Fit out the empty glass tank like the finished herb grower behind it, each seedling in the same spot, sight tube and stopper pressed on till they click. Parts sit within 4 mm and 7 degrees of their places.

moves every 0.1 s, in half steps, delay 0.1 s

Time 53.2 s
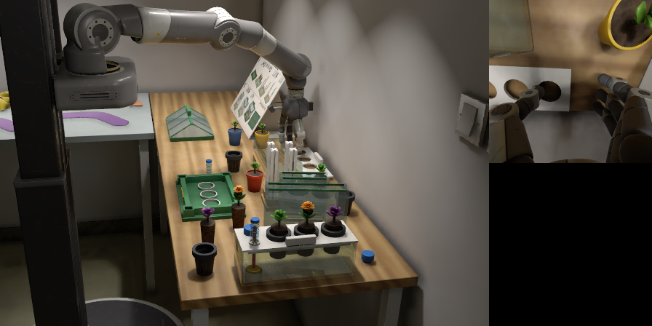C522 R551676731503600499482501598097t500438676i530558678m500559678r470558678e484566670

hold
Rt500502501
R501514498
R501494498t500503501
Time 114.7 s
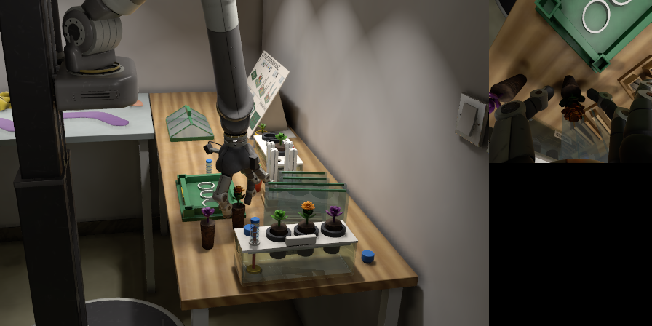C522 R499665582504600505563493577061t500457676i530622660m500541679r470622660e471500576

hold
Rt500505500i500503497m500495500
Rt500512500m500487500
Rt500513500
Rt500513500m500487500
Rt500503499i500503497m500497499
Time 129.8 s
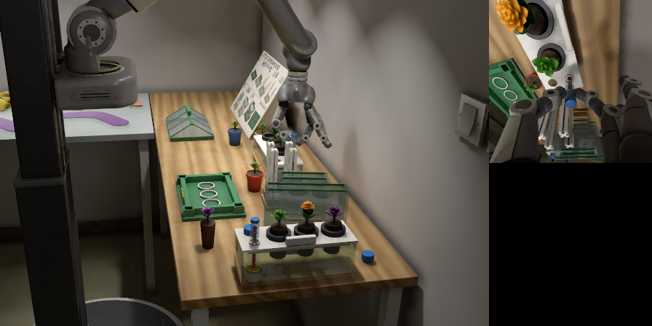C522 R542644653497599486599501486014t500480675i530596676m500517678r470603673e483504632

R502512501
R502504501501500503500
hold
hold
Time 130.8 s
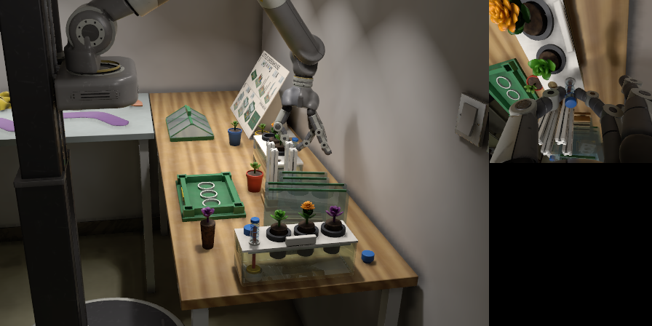C522 R542648652491599487599508486014t500480675i530596676m500517678r470603673e486509630

R504502499
R504502499
R503502499
R503500499
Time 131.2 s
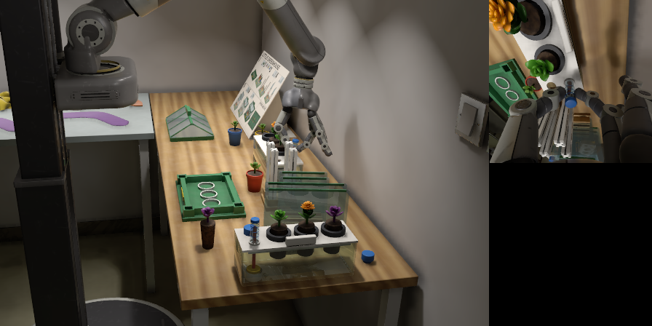C522 R542648652491599487599508486014t500480675i530596676m500517678r470603673e487510630

R503500499
R498502499498500493500
R496502501498500487500
R493500502499500485500
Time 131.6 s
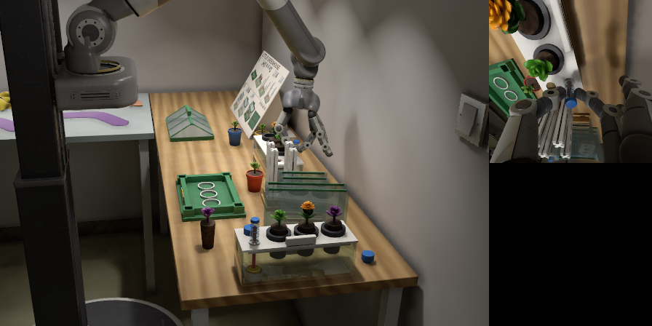C522 R543649652492599487599506486014t500480675i530596676m500517678r470603673e487509631

R491500501498500487500
R491500501497500489500
R493500502499500491500
hold
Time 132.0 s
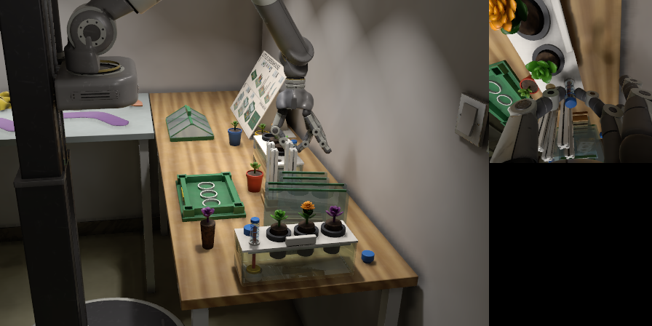C522 R541649652502599485599495486014t500480675i530596676m500517678r470603673e483505634

hold
hold
hold
hold
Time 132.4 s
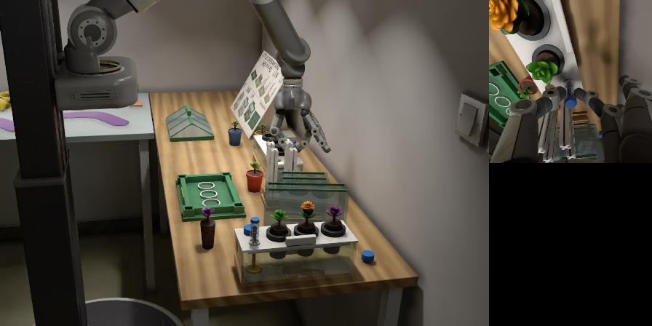C522 R541649652504599485599494486014t500480675i530596676m500517678r470603673e482504635

Rt500506498m500490496r500502499
Rt500500499m500499500r500501500
Rt500498500m500501500
Rt500497500m500503500
Rt500496500m500504500r500499501
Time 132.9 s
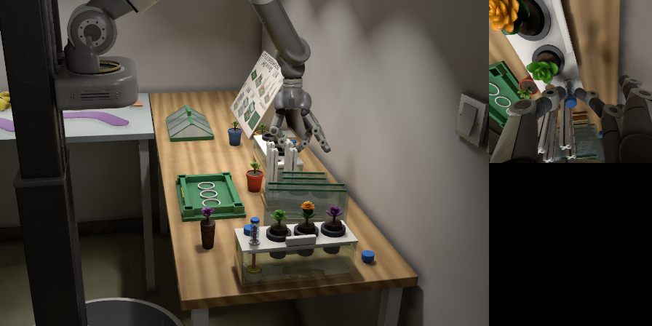C522 R541649652504599485599494486016t500478675i530596676m500518679r470603673e482504635

Ri500502499m500504500r500501499
Rt500498500i500510495r500507496
Ri500517490r500513491
Ri500521487r500516488
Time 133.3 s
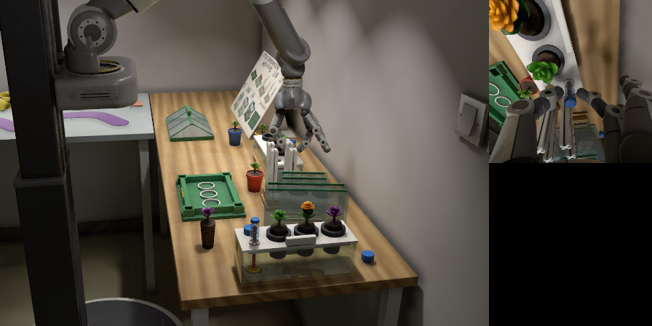C522 R541649652504599485599494486024t500475675i530598675m500522678r470604672e482504635

Ri500518487r500514489
Ri500513490r500510492
Rr500506495
hold
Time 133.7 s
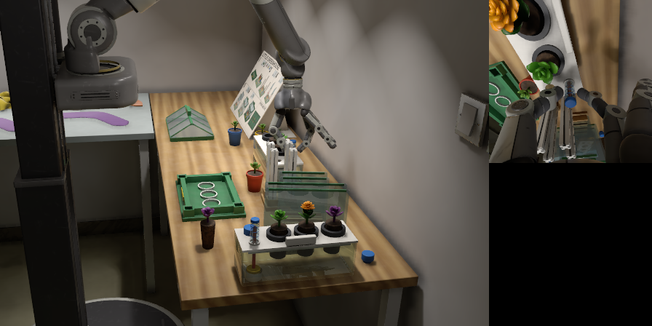C522 R541649652504599485599494486024t500475676i530619662m500523679r470622660e482504635

R500484500t500496500i500504496m500504499r500501499
R500458500
R492444499i500503497m500504500r500502498
R479448500
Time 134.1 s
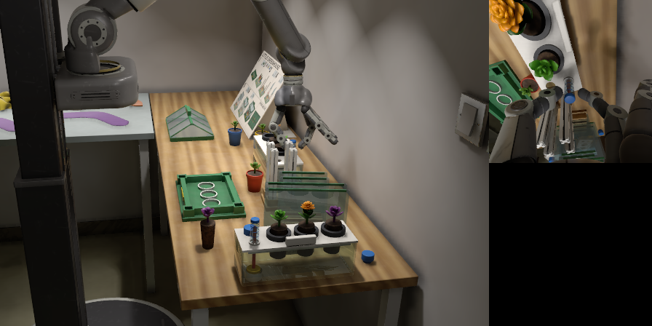C522 R541645653504599485599493486029t500473676i530621660m500525678r470623659e480501634

R474470502500502500500i500503497
R470498503i500503497r500503497
R476518503
R491522501i500503497
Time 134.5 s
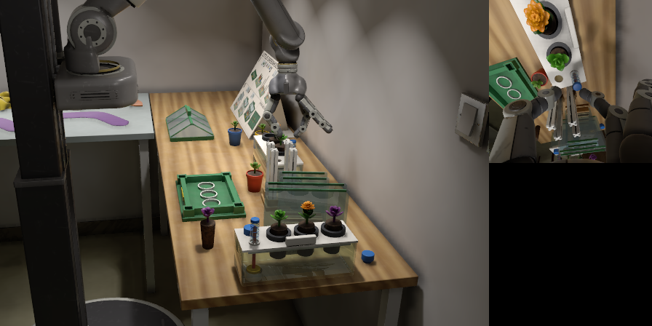C522 R536638653505599485599493485032t500471676i530620661m500527678r470622659e475495634

R500522500
R499530497i500503497
R499532497i500503497m500503502
Ri500503497m500505504
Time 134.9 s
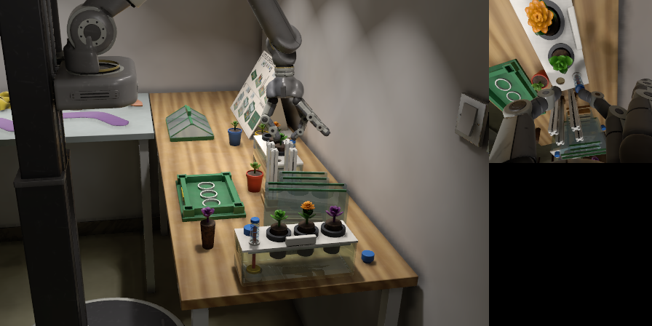C522 R535640653506599486598491485029t500471676i530619662m500524675r470622659e476496635

Ri500503497m500506505
Ri500503497m500507506
Rm500508506
R494506500t500493500i500505496m500517507
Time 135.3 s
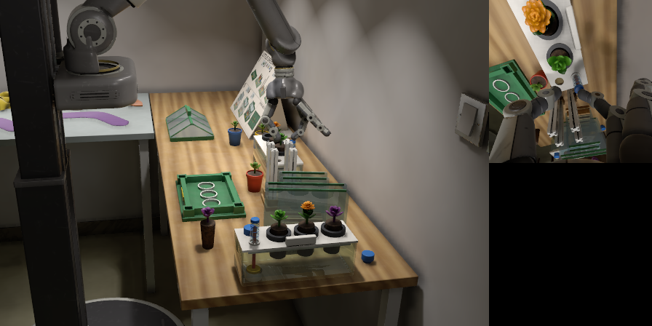C522 R536641653507599486598490485029t500471676i530616664m500523674r470622659e476496635

R494470498m500520507
R500436485m500519505
R503412463i500505496m500504499
R504422436502504501500i500505496m500495497
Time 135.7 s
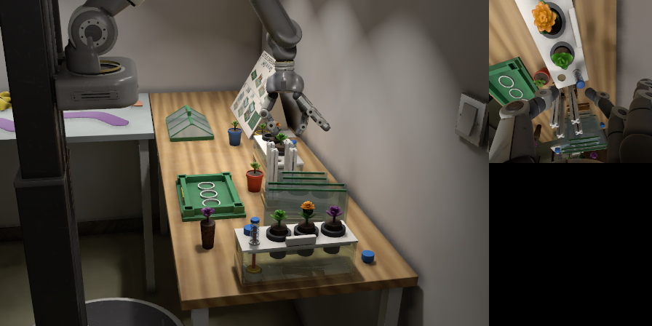C522 R535634652505599485599493485052t500465676i530620661m500541681r470622659e472491633

R507448412502512501500m500492497
R511474401502518501500e489482444
R511488401502520501500i500502498
R511496401504518499500
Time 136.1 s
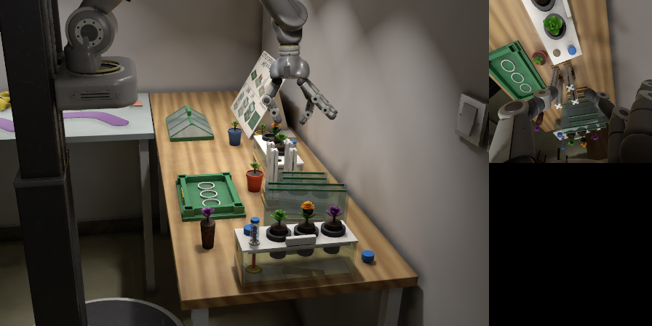C522 R536621635505599486597492477048t500464676i530623659m500536678r470622659e466484622

R513500399504518499500m500499500
R521504395503520499500
R528504393503520497500
R536502396503520497500
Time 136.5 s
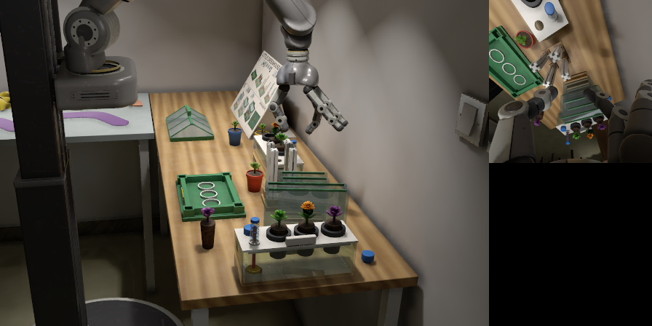C522 R540621612503599489593493463047t500464676i530623659m500535678r470622659e467484611

R541502398503522499500
R546502401503520497500
R550502403503520497500
R553502406501520496500
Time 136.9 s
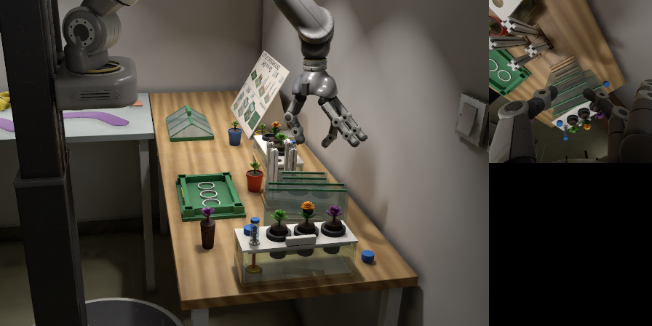C522 R548622590503600491586493449047t500464676i530623659m500534678r470622659e471489601

R559502408501520496500
R562504411501520496500e530552453
R562506411502520494500e532558453
R562518413504520495500e534568459
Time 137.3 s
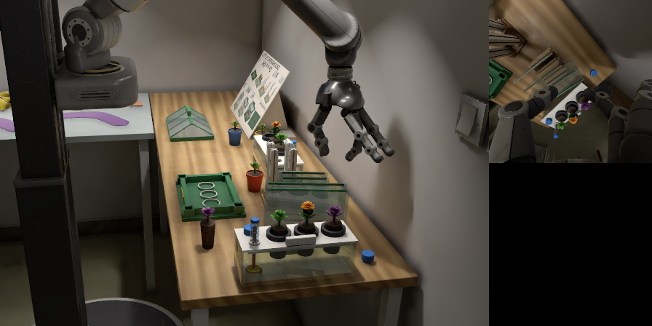C522 R561622569504600492576492436047t500464676i530623659m500534678r470622659e478499592

R560534418502520494500e538580462
R552556429501516496500
R542576442501508498500
R528594459499504497500
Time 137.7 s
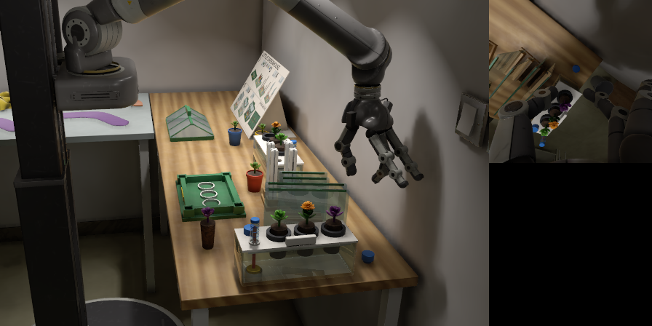C522 R574629551505600494566492425047t500464676i530623659m500534678r470622659e486517583

R517604478
R509606492
R503602499
R501588503
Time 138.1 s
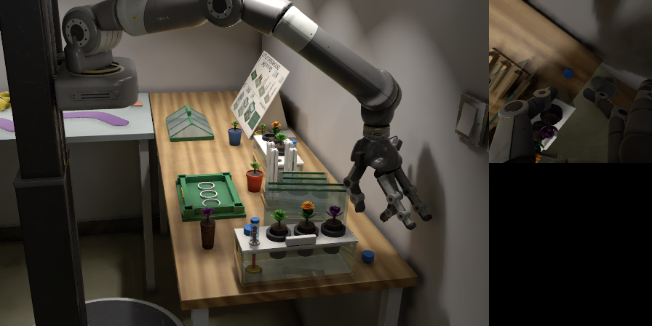C522 R578651545505600494565492424047t500464676i530623659m500534678r470622659e492538579

R501566503
R499538502
R499516502
hold
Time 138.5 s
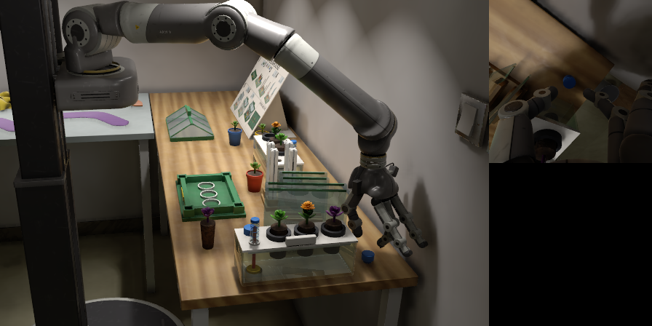C522 R578666545505600493565492424047t500464676i530623659m500534678r470622659e494548579

hold
hold
hold
R499526502
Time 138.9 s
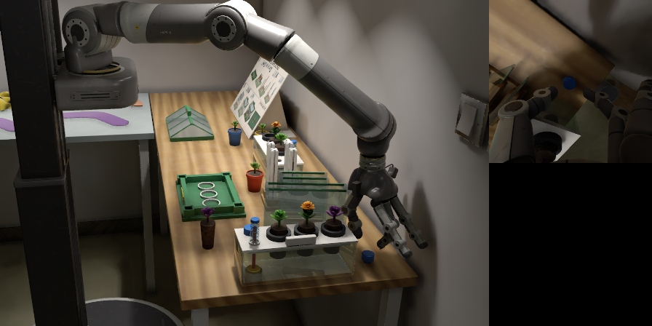C522 R578666545506600493565491424047t500464676i530623659m500534678r470622659e494549579

R499550502
R499552502
R502534501
R500518500
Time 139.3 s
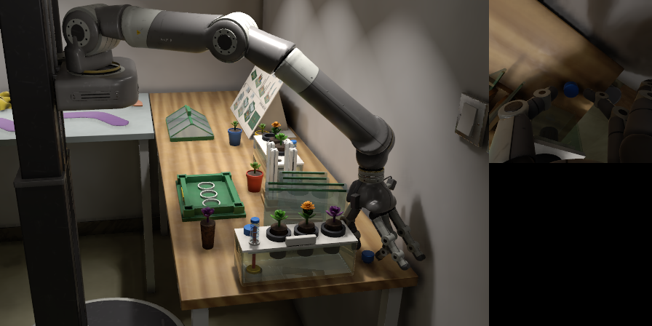C522 R578675545505600493565492424047t500464676i530623659m500534678r470622659e494556579

hold
R500500500
hold
Rt500504500i500502498m500495500r500502498
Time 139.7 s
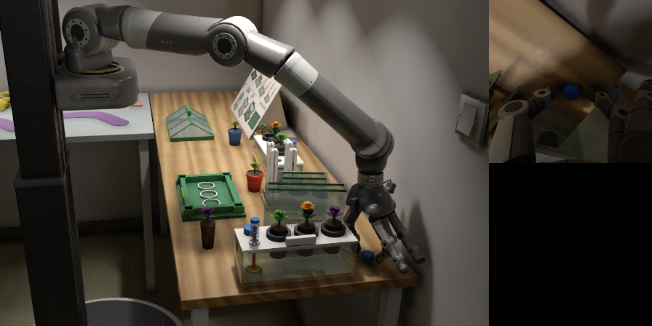C522 R578677545506600493565491424047t500464676i530623659m500534678r470622659e494558579

Rt500511500m500488500
Rt500511500m500488500
Rt500511500m500488500r500503497
Rt500501500m500497499
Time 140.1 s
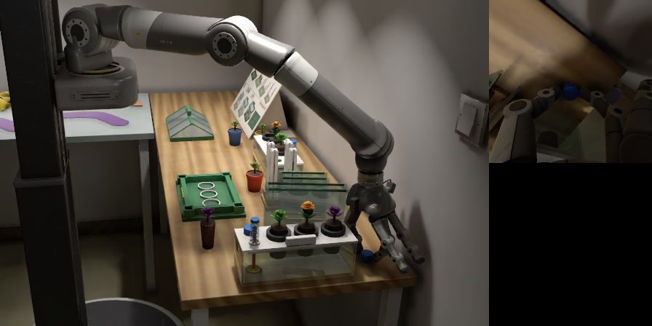C522 R578677545506600493565491424028t500473676i530622659m500524678r470621660e494558579

Rt500504498i500501499m500491496r500501499
Rt500509496i500497503m500484493r500498502
Rt500512496i500493506m500482493r500494505
Rt500512496i500491507r500492506
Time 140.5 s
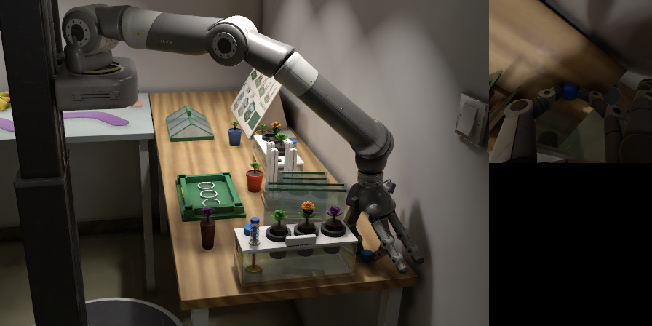C522 R578677545506600493565491424025t500473675i530620661m500522677r470619662e494558579

Ri500491507r500492506
Ri500493505r500493505
Ri500495503r500494504
hold
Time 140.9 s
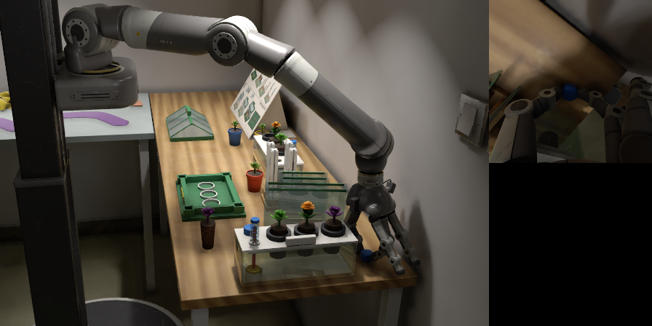C522 R578677545506600493565491424025t500474675i530610669m500522677r470611668e494558579

R500492500i500497502r500496502
R500458500i500494503r500496502
R500418500r500496502
R500390500t500512496i500496502r500495503
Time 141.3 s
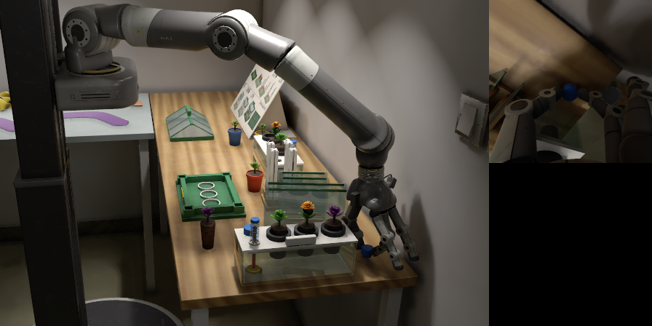C522 R579671545506600493565491424025t500474675i530605672m500522677r470605672e494554579

R497384501i500495502r500495503
R497382503i500495503r500495502e481414500
R491384508
R480390517i500495502
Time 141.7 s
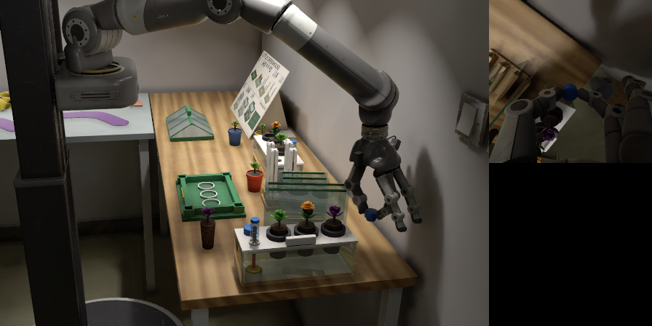C522 R578645546506600493565490424025t500474675i530599675m500522677r470599675e491534580

R469402530502496501500i500498500r500496501
R461426538502476501500
R456448540501454503500i500499500
R452466544501444503500
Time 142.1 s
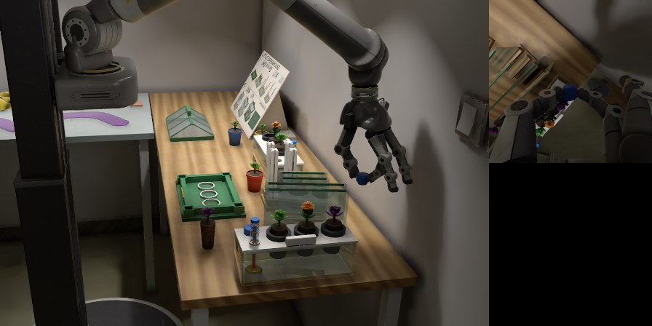C522 R571626552508600494574491433025t500474675i530596675m500522677r470595676e483513582

R449476547502440501500
R446486550502438501500
R445492547504440501500
R447498548504440501500
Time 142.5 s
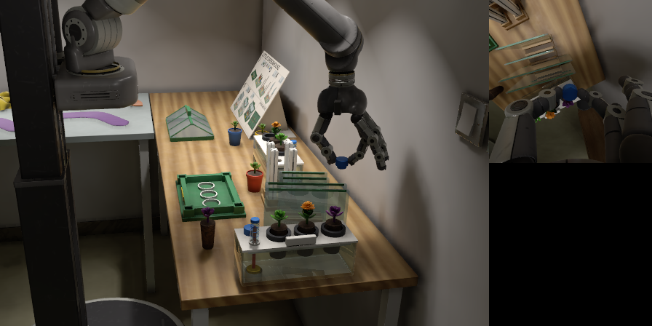C522 R559621563509600499596491473025t500474675i530595676m500522677r470594676e474499581

R449500549501440503500
R448500551501440503500
R447498552503440503500e468478483
R447500552503440503500
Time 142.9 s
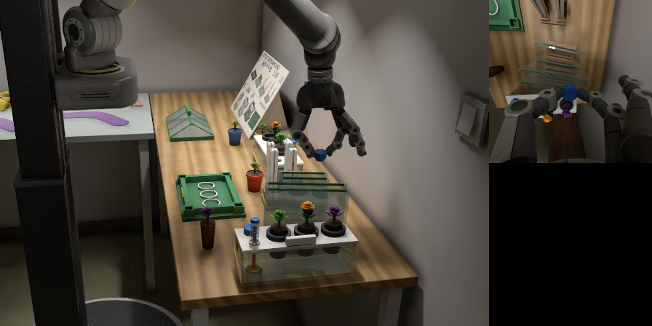C522 R548621574508600504598491519025t500474675i530595676m500522677r470594676e466492580

R452500552504440501500
R454500557501440503500
R456498557501440503500
R458500560501440503500
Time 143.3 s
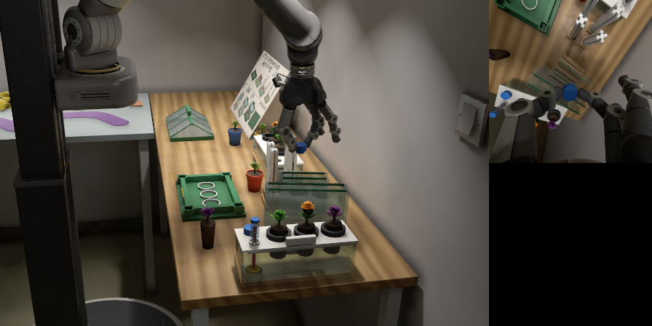C522 R537621586504600508579492561025t500474675i530595676m500522677r470594676e460488578

R460500559501440503500
R463498562501440503500
R466498567501440504500
R470500568501440504500
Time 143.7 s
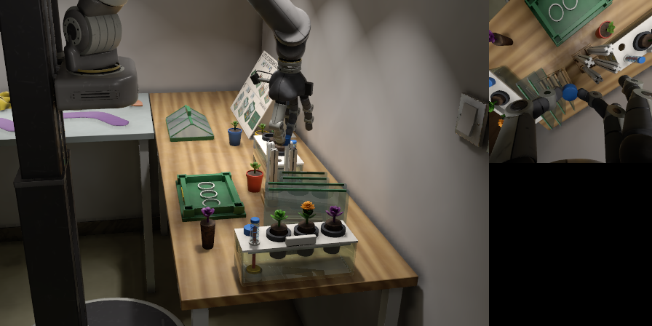C522 R528621600499600509542492590025t500474675i530595676m500522677r470594676e458486579

R477500570501440503500
R484500570501440503500e516508509
R489500572499442502500e522512511
R500500573499442502500
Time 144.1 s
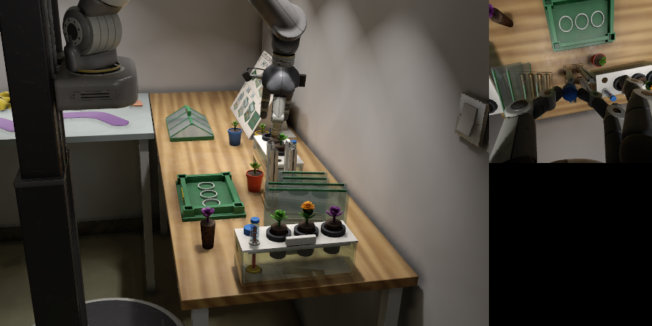C522 R523621615493600507497493600025t500474675i530595676m500522677r470594676e460486581

R508500574499440502500
R512504575499440502500
R515508572499440502500
R513518569499440502500
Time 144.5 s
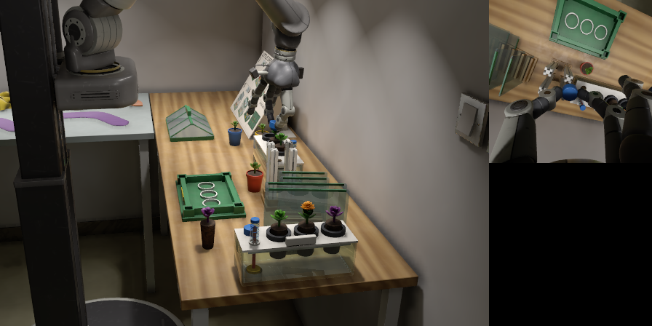C522 R525622631490599502453493588025t500474675i530595676m500522677r470594676e467490586

R515530566498444499500
R514552561498460499500
R510574554500476500500
R507590538
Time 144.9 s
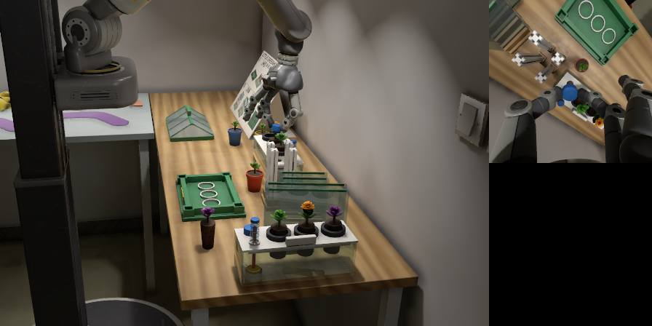C522 R528631645489599497425493565025t500474675i530595676m500522677r470594676e478498594

R504596520501498498500
R502582507e535554509
R502558501
R499530497
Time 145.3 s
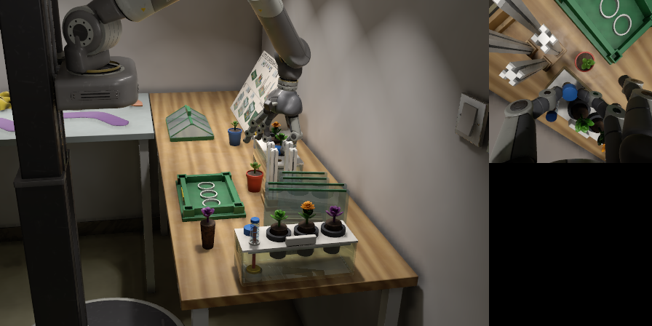C522 R529649650488599496423493563025t500474675i530595676m500522677r470594676e488511599

Rm500484495
hold
hold
hold
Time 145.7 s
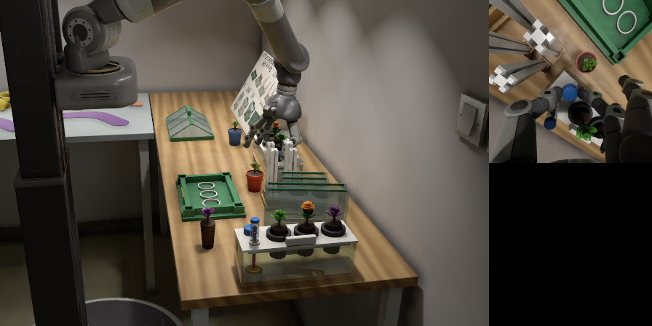C522 R529652649489599497423494563025t500474675i530595676m500522677r470594676e489514599

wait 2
R504504499
R506508500501500498500
R506508502
hold
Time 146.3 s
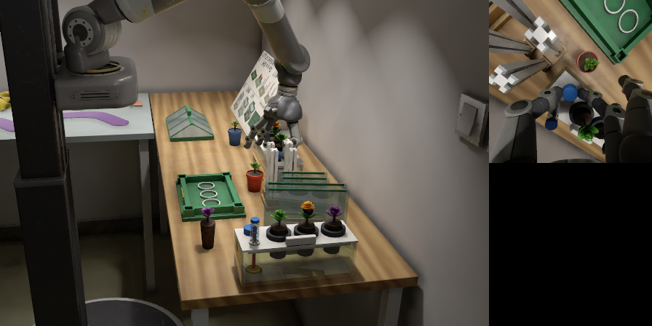C522 R530653649490599497423494564025t500474675i530595676m500522678r470594676e489514599

R501502503
hold
R502502501505500497500
R501502498508500494500
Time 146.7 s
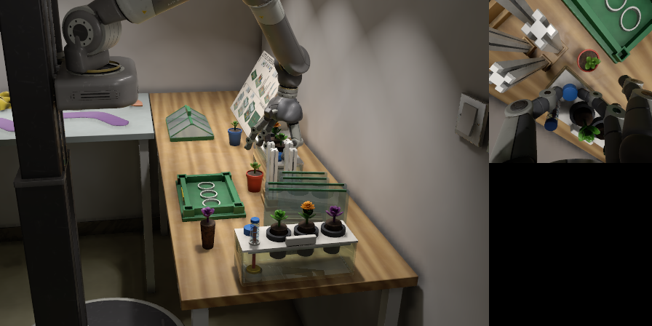C522 R530653650490599497423494564025t500474675i530595676m500522678r470594676e490515600

R497502495511500491500
R496504494511500491500
hold
R498500499503500499500
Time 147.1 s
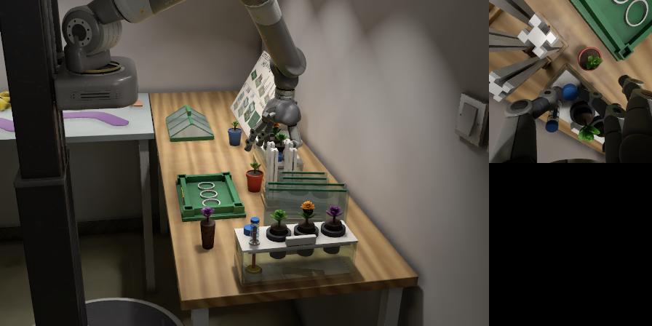C522 R530654649495600504423494563025t500474675i530595676m500522678r470594676e488514595

hold
hold
hold
Rt500506498m500491497
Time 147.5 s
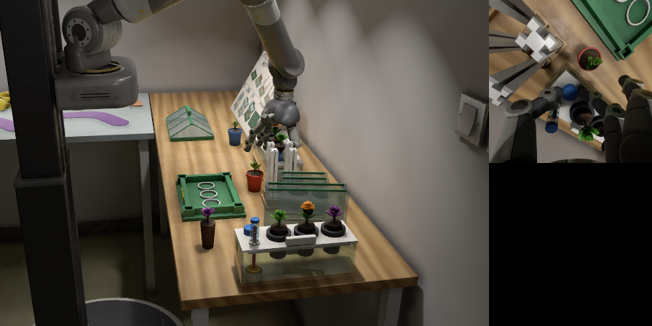C522 R529654649496600505423494563025t500474675i530595676m500522678r470594676e488513594

Rt500501500m500499500
Rt500498500m500501500
Rt500497500m500502500
Rt500497500m500502500
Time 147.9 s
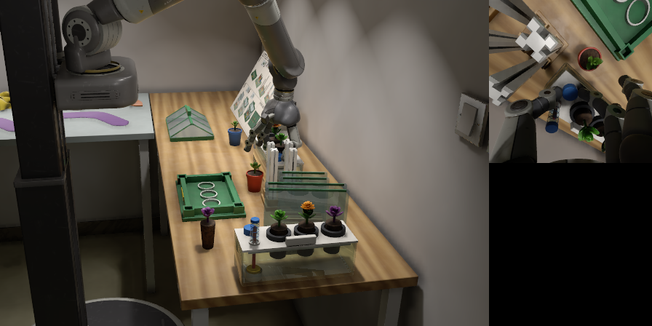C522 R530654649496600505423494563027t500473675i530595676m500524678r470594676e488513594

Ri500502499m500503500r500502499
Ri500505498r500506498
Ri500517491r500515492
Ri500520488m500501500r500517491
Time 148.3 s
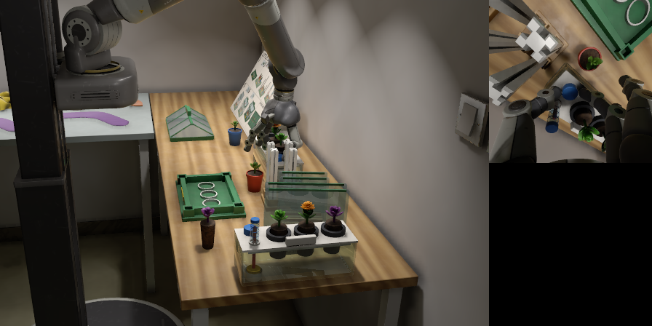C522 R529654649496600505423493563033t500471675i530596675m500527678r470596675e488513594

Ri500519488m500501500r500516490
Rt500499500i500514490r500514490
Ri500510492r500512491
Ri500506495r500509493
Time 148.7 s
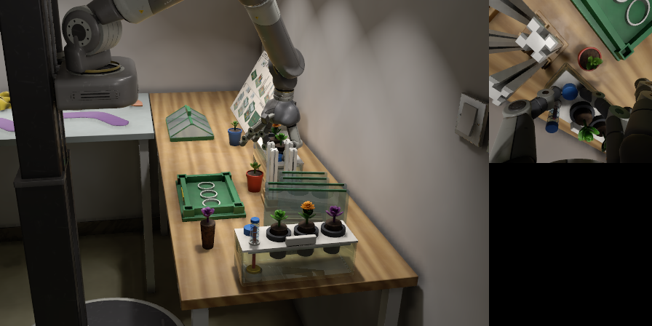C522 R529654649496600505423493563034t500471675i530618662m500528678r470615665e488513594

R503486497499500497500t500496500m500504500
R508462494497500497500i500502498r500502498
R518462489492500491500
R529486482485500487500r500501499
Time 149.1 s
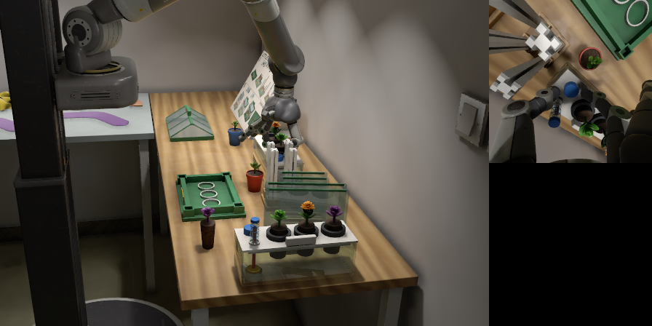C522 R530650648497600504423495563039t500468676i530624657m500530678r470624658e486510594

R526510483485500487500
R515522492
R503524497
R499528497m500501501
